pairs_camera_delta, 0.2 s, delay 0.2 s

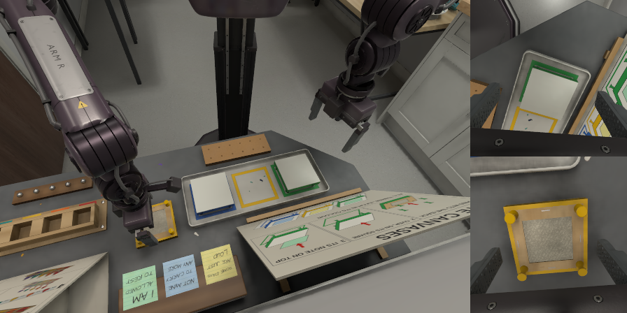R -208 151 577, -2 56 83, 29 79 -53, 110. L 236 -65 589, -2 57 82, 51 72 -48, 110. Base. Camera 1415, 2 -56 -83

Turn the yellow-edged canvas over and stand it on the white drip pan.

R: position x=+2 y=+18 z=+25 rotation rx=+0.1 ry=-0.3 rz=-0.4 | L: position x=+0 y=+0 z=+0 | base forward=+0 left=+0 turn_left=+0.0
